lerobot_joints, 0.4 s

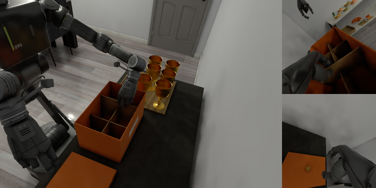R joints 96 57 -85 87 -116 76 -129, 579 -371 334, 0 0 -100, 94 -33 0, 52, tips 15 14 124, 24 80 125, 6 80 125, -10 40 66, -22 39 60. L joints 63 17 -50 53 88 -75 -63, 579 65 159, 1 -10 -100, -10 99 -10, 0, tips 15 -39 124, 24 -51 125, 7 -51 125, -10 -40 60, -21 -39 54. Torso joints 375. Base. Camera 887 -503 826, -27 69 -67, 90 43 9
{"right_j1.pos": 96.0, "right_j2.pos": 56.6, "right_j3.pos": -85.2, "right_j4.pos": 87.1, "right_j5.pos": -115.9, "right_j6.pos": 75.7, "right_j7.pos": -128.7, "right_grip.pos": 54, "right_thumb_x.pos": 15.3, "right_thumb_y.pos": 13.5, "right_thumb_z.pos": 124.3, "right_index_x.pos": 23.6, "right_index_y.pos": 80.0, "right_index_z.pos": 125.4, "right_middle_x.pos": 6.1, "right_middle_y.pos": 80.5, "right_middle_z.pos": 125.2, "right_ring_x.pos": -9.7, "right_ring_y.pos": 40.0, "right_ring_z.pos": 66.3, "right_little_x.pos": -21.5, "right_little_y.pos": 39.0, "right_little_z.pos": 59.7, "left_j1.pos": 62.8, "left_j2.pos": 16.7, "left_j3.pos": -49.9, "left_j4.pos": 53.3, "left_j5.pos": 87.7, "left_j6.pos": -75.1, "left_j7.pos": -62.5, "left_grip.pos": 0, "left_thumb_x.pos": 15.0, "left_thumb_y.pos": -38.9, "left_thumb_z.pos": 123.6, "left_index_x.pos": 24.3, "left_index_y.pos": -51.4, "left_index_z.pos": 124.7, "left_middle_x.pos": 6.5, "left_middle_y.pos": -51.4, "left_middle_z.pos": 125.0, "left_ring_x.pos": -9.7, "left_ring_y.pos": -40.0, "left_ring_z.pos": 60.3, "left_little_x.pos": -20.5, "left_little_y.pos": -38.6, "left_little_z.pos": 54.1, "t1.pos": 375.4, "forward.pos": 0.0, "left.pos": 0.0, "turn_left.pos": 0.0}

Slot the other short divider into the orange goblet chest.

{"right_j1.pos": 96.0, "right_j2.pos": 56.6, "right_j3.pos": -85.2, "right_j4.pos": 87.2, "right_j5.pos": -115.9, "right_j6.pos": 75.7, "right_j7.pos": -128.6, "right_grip.pos": 54, "right_thumb_x.pos": 15.3, "right_thumb_y.pos": 13.9, "right_thumb_z.pos": 124.3, "right_index_x.pos": 23.7, "right_index_y.pos": 79.3, "right_index_z.pos": 125.4, "right_middle_x.pos": 6.0, "right_middle_y.pos": 80.1, "right_middle_z.pos": 125.3, "right_ring_x.pos": -9.7, "right_ring_y.pos": 40.8, "right_ring_z.pos": 66.3, "right_little_x.pos": -20.5, "right_little_y.pos": 39.0, "right_little_z.pos": 59.7, "left_j1.pos": 60.1, "left_j2.pos": 15.2, "left_j3.pos": -49.8, "left_j4.pos": 49.4, "left_j5.pos": 86.9, "left_j6.pos": -72.5, "left_j7.pos": -67.0, "left_grip.pos": 0, "left_thumb_x.pos": 20.3, "left_thumb_y.pos": -75.6, "left_thumb_z.pos": 102.0, "left_index_x.pos": 18.6, "left_index_y.pos": -33.2, "left_index_z.pos": 115.0, "left_middle_x.pos": 3.9, "left_middle_y.pos": -32.1, "left_middle_z.pos": 112.8, "left_ring_x.pos": -9.9, "left_ring_y.pos": -40.3, "left_ring_z.pos": 60.2, "left_little_x.pos": -19.9, "left_little_y.pos": -38.4, "left_little_z.pos": 54.0, "t1.pos": 375.4, "forward.pos": 0.0, "left.pos": -0.1, "turn_left.pos": 0.0}
